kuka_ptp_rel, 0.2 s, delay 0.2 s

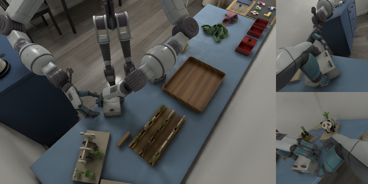R joints 27 56 -41 107 52 -20 68, 618 -188 845, 11 81 -58, 98 -19 -7, 89, tips 21 3 153, 30 113 155, 6 113 154. L joints 66 25 -70 87 86 -59 -49, 625 -102 848, -1 -10 -100, 11 99 -10, 89, tips 21 -3 153, 29 -112 155, 6 -113 155. Torso joints 534. Base. Camera 1099 -62 1631, -54 13 -83, 23 97 0

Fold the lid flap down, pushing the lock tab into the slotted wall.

R: PTP_REL {A1 0.18, A2 1.49, A3 2.70, A4 4.18, A5 -3.66, A6 -3.86, A7 1.13}
R: GRIP(113.0)
R: SET_thumb({thumb_x -0.1, thumb_y -7.2, thumb_z 0.0})
R: SET_index({index_x 0.0, index_y 7.4, index_z 0.1})
R: SET_middle({middle_x 0.0, middle_y 7.0, middle_z 0.1})
L: PTP_REL {A1 0.15, A2 0.08, A3 0.10, A4 0.22, A5 0.05, A6 -0.17, A7 0.20}
L: GRIP(91.0)
L: SET_thumb({thumb_x 0.0, thumb_y 3.0, thumb_z 0.0})
L: SET_index({index_x 0.1, index_y -2.4, index_z 0.1})
L: SET_middle({middle_x 0.0, middle_y -2.1, middle_z 0.0})
